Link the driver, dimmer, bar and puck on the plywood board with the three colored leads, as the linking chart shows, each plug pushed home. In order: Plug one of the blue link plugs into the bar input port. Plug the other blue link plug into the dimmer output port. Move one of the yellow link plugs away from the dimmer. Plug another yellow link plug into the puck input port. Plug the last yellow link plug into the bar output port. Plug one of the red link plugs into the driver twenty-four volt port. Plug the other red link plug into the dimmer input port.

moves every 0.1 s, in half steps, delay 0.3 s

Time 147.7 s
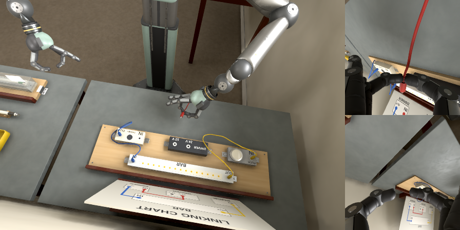C563 R384666385525584452581509557022t500479629i523603629m500519631r477603629e340588488 L524691351434573481574558467000t500512628i523415642m500495629r477422645e615613422

L511492469548446538500t500483488m500526480
L511494469550446537500
L508494469550448537500t500481487m500527478
L508494469551450539500e492518503
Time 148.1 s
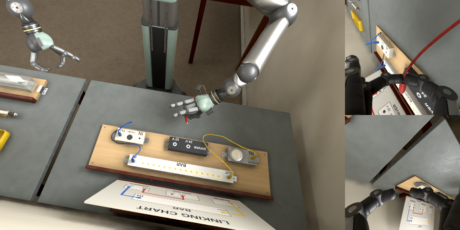C563 R384666385525584452581509557022t500479629i523603629m500519631r477603629e340588488 L526688343425559472552580529000t500512628i523414642m500495629r477419644e616616425

L507496467554450539500t500480486i500496497m500528476r500501500e491520501
L507498467553450537500e489524502
L507500467554452539500t500480485m500529474r500502501
L507500467553452542500
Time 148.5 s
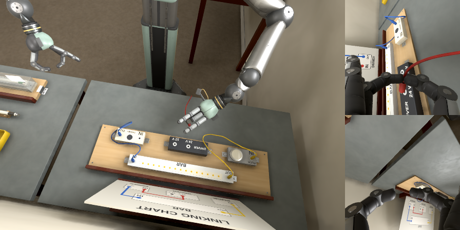C563 R384666385525584452581509557022t500479629i523603629m500519631r477603629e340588488 L528687336422551464515572568000t500511628i523414642m500495629r477419644e614620426

L506504465550452541500t500479484i500496497m500530473
L507504462549456540500
L506506461542464535500
L504512462532472527500i500496497m500531472r500501501
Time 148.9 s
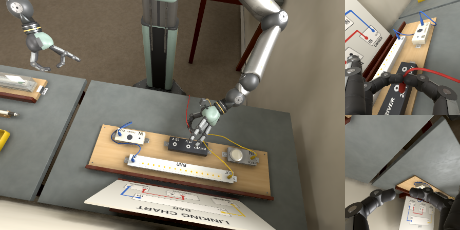C563 R384666385525584452581509557022t500479629i523603629m500519631r477603629e340588488 L529687327423543453463530588000t500511628i523415642m500495629r477421644e611627427

L503516467518484517500t500480485m500529475r500502501
L503516475508492509500t500483488i500497498m500526480r500504502
L502516484t500486491i500499499m500522485r500505502
L502516492502498499500t500489493i500498499m500517489
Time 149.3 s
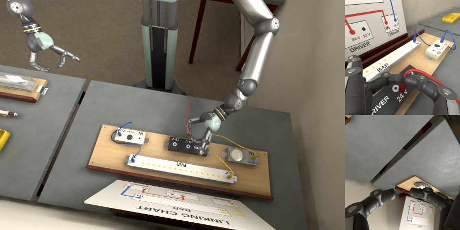C563 R384666385525584452581509557022t500479629i523603629m500519631r477603629e340588488 L530690319425540447443500582000t500511628i523416643m500495629r477421645e606633425

L501508497t500489493i500496498m500517489r500502500
Lr500499499
Li500496497r500497499
L501498502
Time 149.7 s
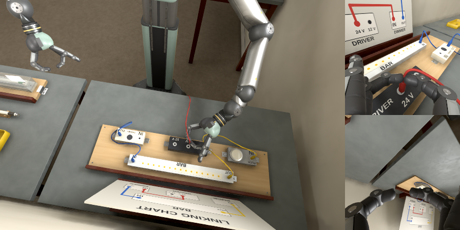C563 R384666385525584452581509557022t500479629i523603629m500519631r477603629e340588488 L531693315425540447441497580000t500512629i523417644m500494630r477426647e603635423

hold
hold
hold
hold
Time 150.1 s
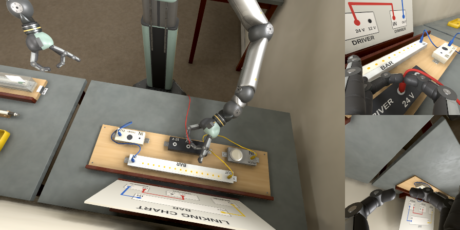C563 R384666385525584452581509557022t500479629i523603629m500519631r477603629e340588488 L531694315426540447441497580000t500512629i523417644m500494630r477423646e603635423

hold
hold
hold
hold
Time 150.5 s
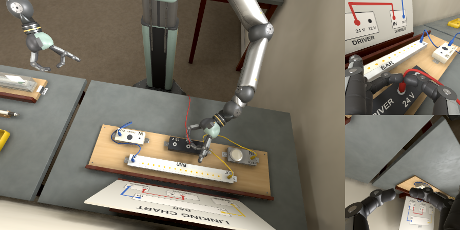C563 R384666385525584452581509557022t500479629i523603629m500519631r477603629e340588488 L530694315426540447441497580000t500512629i523417644m500494630r477423646e603635423

hold
hold
hold
hold
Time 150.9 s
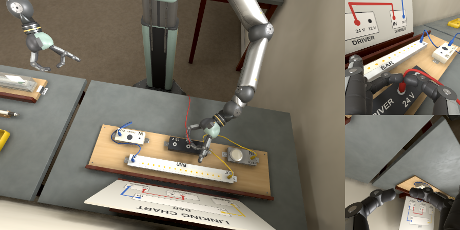C563 R384666385525584452581509557022t500479629i523603629m500519631r477603629e340588488 L531694315426540447441497580000t500512629i523417644m500494630r477423646e603635423

hold
hold
hold
L496492498
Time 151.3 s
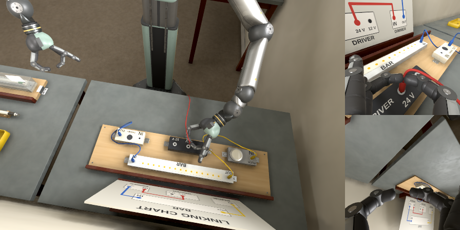C563 R384666385525584452581509557022t500479629i523603629m500519631r477603629e340588488 L531694315426540447441497580000t500512629i523417644m500494630r477423646e603635423

L491488494
L492490495
hold
hold
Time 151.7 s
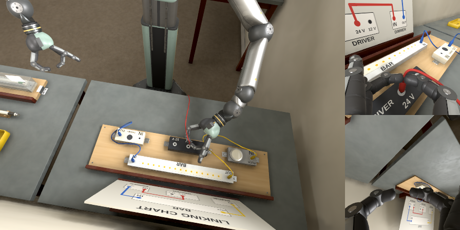C563 R384666385525584452581509557022t500479629i523603629m500519631r477603629e340588488 L530692314426540447441497580000t500512629i523417644m500494630r477423646e603635422

hold
hold
L503502505494500509500
L507506507489500516500
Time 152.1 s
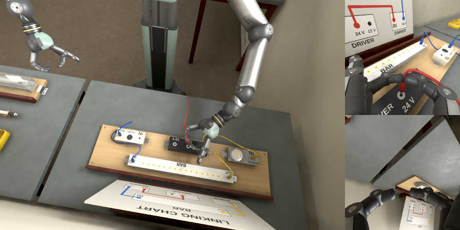C563 R384666385525584452581509557022t500479629i523603629m500519631r477603629e340588488 L529692314426540447441497580000t500512629i523417644m500494630r477423646e602635422

L508510509486500519500t500488492i500494496m500519487r500499499
L507508507485500521500t500489493m500517489
L504510507488500518500
L503508505491498513500
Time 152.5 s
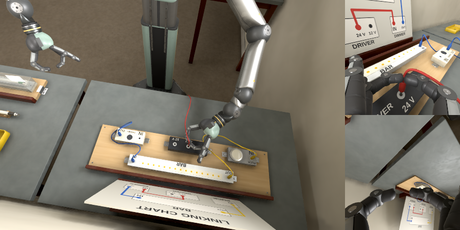C563 R384666385525584452581509557022t500479629i523603629m500519631r477603629e340588488 L530693315422527444441497581000t500512629i523417644m500494630r477423645e601639425

L500504504494498506500
hold
hold
hold
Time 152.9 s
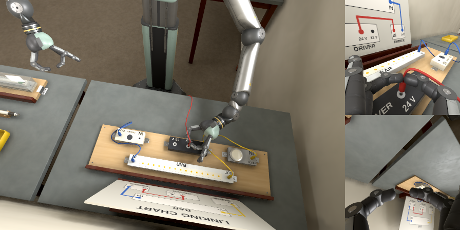C563 R384666385525584452581509557022t500479629i523603629m500519631r477603629e340588488 L531695316420517442441497581000t500512629i523416643m500494631r477422645e598643427

hold
hold
L501500502498502504500
L503504501496502505500
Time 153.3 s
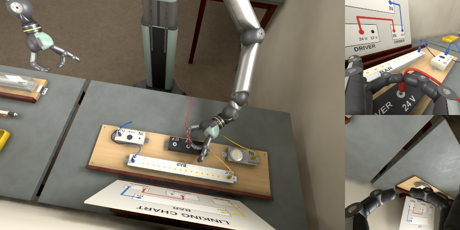C563 R384666385525584452581509557022t500479629i523603629m500519631r477603629e340588488 L531695316420517442441497580000t500512629i523416643m500494631r477422645e598643427

L501506502498500501500
L502508503504500495500
L502510503510500486500
L502510503512500482500
L505514504509500487500t500487492m500519487
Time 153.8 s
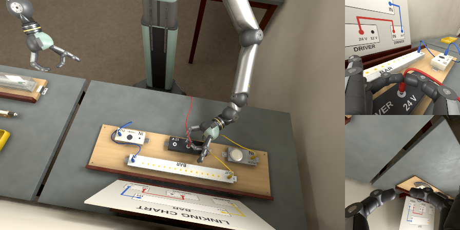C563 R384666385525584452581509557022t500479629i523603629m500519631r477603629e340588488 L531696316420517443441497581000t500512629i523416643m500494631r477422645e597644426

L508520505t500485490m500522484
L508524505t500483488m500525480
L509526506t500481486m500527477
L509520506t500479484m500529473
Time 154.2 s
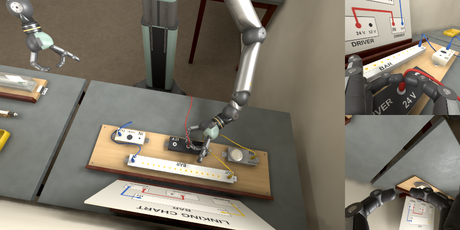C563 R384666385525584452581509557022t500479629i523603629m500519631r477603629e340588488 L530697316421526444441498581000t500512630i523416643m500495631r477422645e598641425

Lt500477482m500531470
hold
Lm500532470
hold
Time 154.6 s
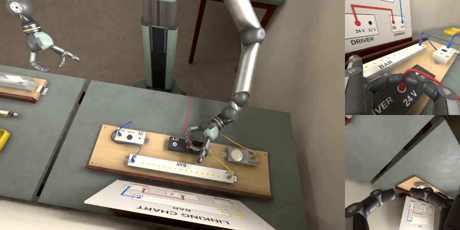C563 R384666385525584452581509557022t500479629i523603629m500519631r477603629e339588488 L530699316421526444441497581000t500511629i523416643m500495631r477422645e598642424

L508514505
L506508506
L505502504
L504498502e508492497
L504498502502500499500
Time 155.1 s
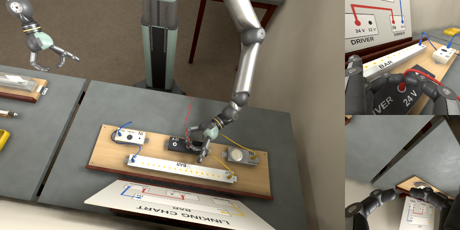C563 R384666385525584452581509557022t500479629i523603629m500519631r477603629e340588488 L530699316421526444441497581000t500511630i523416643m500495631r477422645e598642424

hold
hold
Lt500478482m500533468
Li500495497
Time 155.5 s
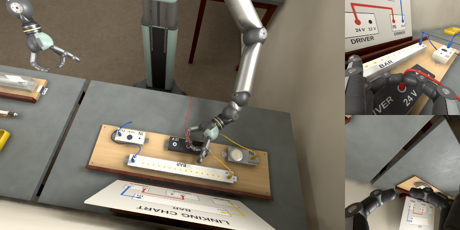C563 R384666385525584452581509557022t500479629i523603629m500519631r477603629e340588488 L531699316422527444441497581000t500510629i523416643m500494631r477422645e599641424

Lt500485488m500524479r500494497
Lt500499497i500490493m500504493r500486492
Lt500509500i500487491m500488499r500481489
Lt500511500m500486499r500485490
Lt500511501i500491493m500485501r500489492
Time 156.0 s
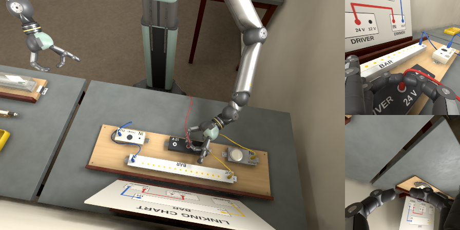C563 R384666385525584452581509557022t500479629i523603629m500519631r477603629e340588488 L531699316422527444441497581000t500511629i523411640m500493630r477413640e599640424

Lt500506500m500493501r500493494
Lt500502500m500498501
Li500496496m500501500
hold
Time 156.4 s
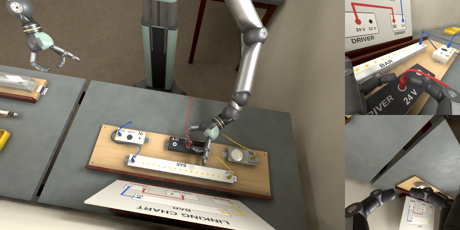C563 R384666385525584452581509557022t500479629i523603629m500519631r477603629e340588488 L531699316422527444441497581023t500521629i523402634m500480630r477400631e599640424

Li500496496
Li500496496
Li500496496
L502496503
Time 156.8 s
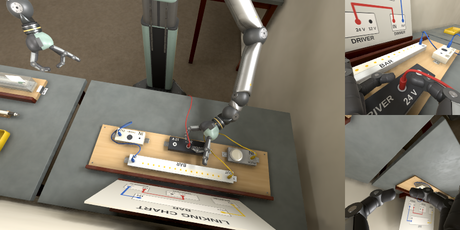C563 R384666385525584452581509557022t500479629i523603629m500519631r477603629e340588488 L531699316422527444441497581023t500521629i523402633m500480631r477398629e599640424

L512492511
L525486520
L537480531i500496496
L545474540
L554468558500498500500
L557464577
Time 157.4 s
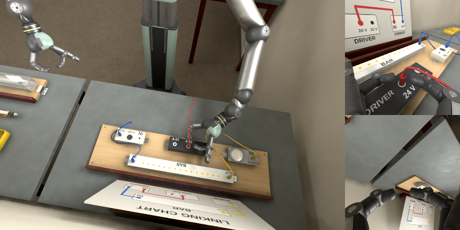C563 R384666385525584452581509557022t500479629i523603629m500519631r477603629e340588488 L535696320422527444441497581023t500521629i523403634m500480631r477398629e604638428

L555466593503496498500i500496497
L550468603505492497500e566408569
L544472612504490495500e561380546
L537478617504490495500i500496496e546366520
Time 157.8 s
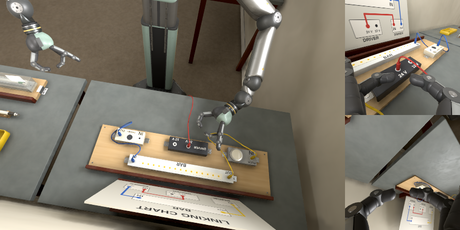C563 R384666385525584452581509557022t500479629i523603629m500519631r477603629e340588488 L549688338424530442438496579023t500521629i523402633m500480631r477398629e617627443

L530486621505490497500
L526494621505490497500i500496497
L524506625505488497500i500497498
L520514623505488497500i500497497
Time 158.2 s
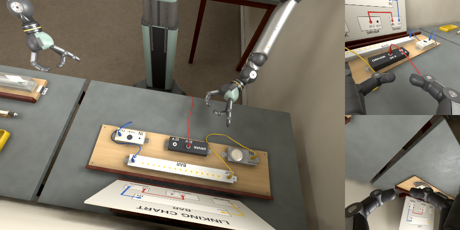C563 R384666385525584452581509557022t500479629i523603629m500519631r477603629e340588488 L557684364430536438432496574023t500521629i523401632m500480631r477398629e628599448

L517524622504488495500
L511536621502488496500i500498498
L502552613502488496500
L494564606502488496500
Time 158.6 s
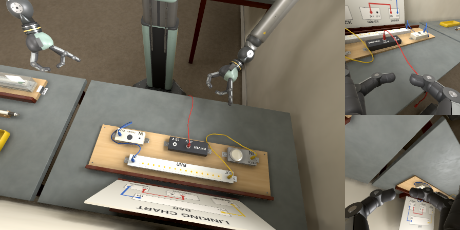C563 R384666385525584452581509557022t500479629i523603629m500519631r477603629e339588488 L561688390438541433426496567023t500521629i523400631m500480631r477398629e628587444

L488580596502488496500
L481592581504488495500
L472602561505488497500
L468608542503488498500
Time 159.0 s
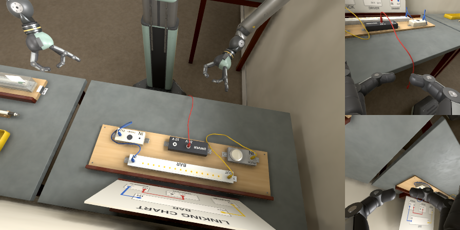C563 R384666385525584452581509557022t500479629i523603629m500519631r477603629e340588488 L560701410444543429420496560023t500521629i523399631m500480631r477398629e629601457

L463614524502488496500
L462616508504486495500
L460614490504486495500
L459610477502488496500
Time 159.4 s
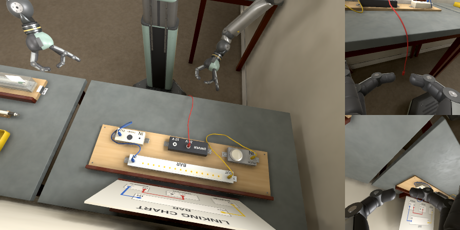C563 R384666385525584452581509557022t500479629i523603629m500519631r477603629e339588487 L553725420452546425415497553023t500521629i523399630m500480631r477398629e620625475

L461606466502488496500
L464596459502488496500
L470574460501492497500
L477554467502496499500
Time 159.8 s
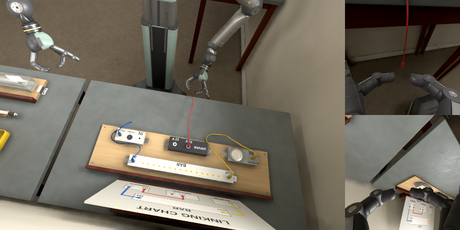C563 R384666385525584452581509557022t500479629i523603629m500519631r477603629e339588487 L543753414462548421410499543023t500521629i523399630m500480631r477398629e603647483

L488538474
L491526479
L495512489
hold
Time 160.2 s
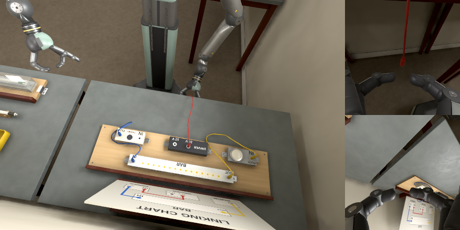C563 R384666385525584452581509557022t500479629i523603629m500519631r477603629e339588487 L539764408464548420409499540023t500521629i523399630m500480631r477398629e589659480

hold
L498500494
L495502484498500501500
L491502475
L490504473496500500500
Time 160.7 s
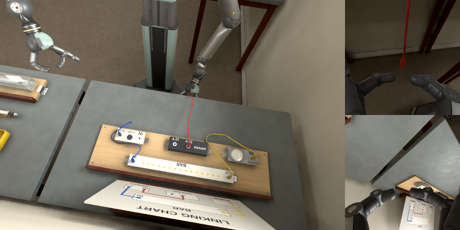C563 R384666385525584452581509557022t500479629i523603629m500519631r477603629e340588487 L538765406465549420408500540023t500521629i523399630m500480631r477398629e588660479

L492504472
L490502473497500502500
L491502479
L495500484
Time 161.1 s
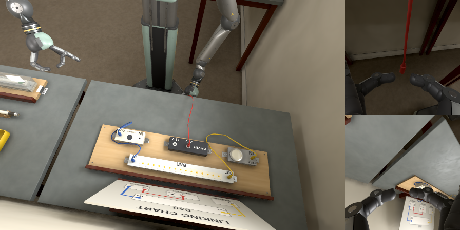C563 R384666385525584452581509557022t500479629i523603629m500519631r477603629e339588487 L536766400464547419409500540023t500521629i523399630m500480631r477398629e584662476

L497500488499498498500
L497500492
L500500496500500500500
hold
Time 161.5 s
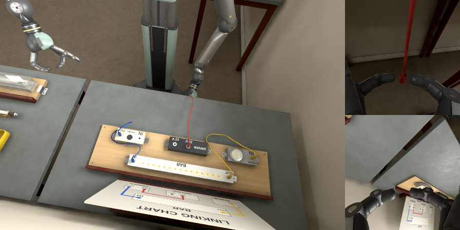C563 R384666385525584452581509557022t500479629i523603629m500519631r477603629e340588487 L534767395465546418408500540023t500521629i523399630m500480631r477398629e582664474

hold
hold
Lt500497500i500499499m500503500
Lt500495500m500505500
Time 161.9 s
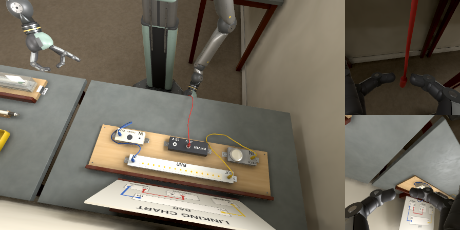C563 R384666385525584452581509557022t500479629i523603629m500519631r477603629e340588487 L534767395465546418408500540023t500521629i523399630m500480631r477398629e582664474

Lm500505500
Lt500496500i500498498m500505500
Lt500497500m500505500
Lt500497500m500505500
Lt500496500m500505500
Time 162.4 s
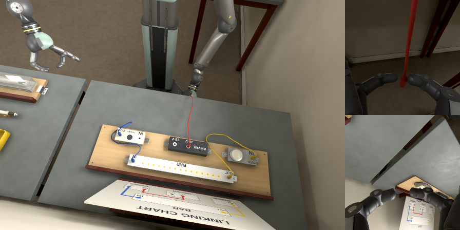C563 R384666385525584452581509557022t500479629i523603629m500519631r477603629e340588488 L534767395465546418408500540013t500517629i523400631m500486631r477398629e582664474

Lt500496500m500505500
Lt500496500m500505500
Lt500498498m500504497
Lt500494495i500501500m500510492r500504503
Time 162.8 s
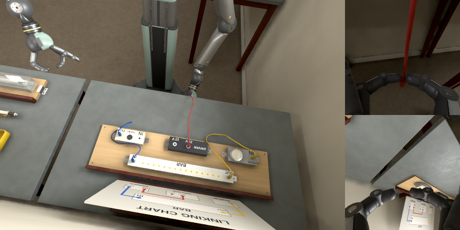C563 R384666385525584452581509557022t500479629i523603629m500519631r477603629e340588487 L534767395465546418408500540004t500513630i523400632m500491631r477398629e582664474

Lt500488492i500503503m500518487r500506505
Lt500487492i500506505m500519488r500506505
Li500505504r500506505
Li500506504r500506505
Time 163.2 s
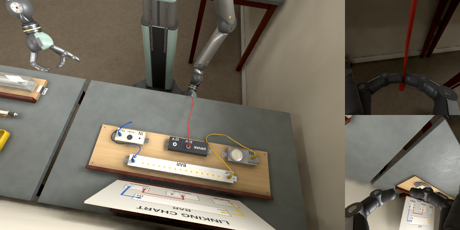C563 R384666385525584452581509557022t500479629i523603629m500519631r477603629e340588487 L534767395465546418408500540001t500512628i523403634m500494629r477401631e582664474

Lr500507504
Li500503502r500507504
L504496509i500505503r500507504e508496497
L509488521i500505503r500507504
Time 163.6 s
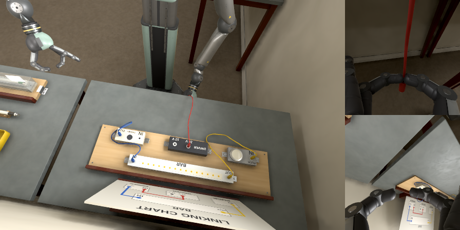C563 R384666385525584452581509557022t500479629i523603629m500519631r477603629e340588487 L534767395465546418408500540000t500511629i523410639m500494629r477410638e582664474

L514480534
L517470544i500503502m500518488r500506503
L515452552498502501500i500503502r500506503
L512432559497502502500
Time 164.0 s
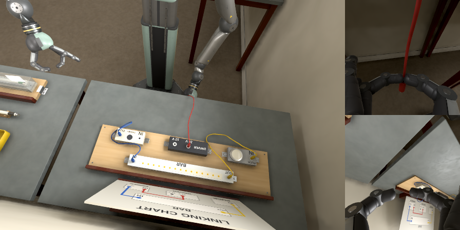C563 R384666385525584452581509557022t500479629i523603629m500519631r477603629e340588488 L535764399465546418408500540000t500511629i523414642m500494629r477416642e585662476

L505412559495504503500i500501500
L495396551496506505500e566438517
L486386540494506506500e564436504
L477382527493506504500i500502501
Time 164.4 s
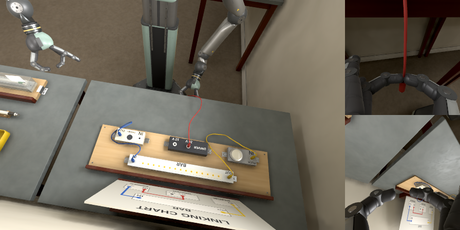C563 R384666385525584452581509557022t500479629i523603629m500519631r477603629e340588487 L537750411463544418409500542000t500511629i523417643m500494629r477422645e597652483

L468380509493504504500
L461384494494504506500
L455388482494506506500
L451392468493506504500
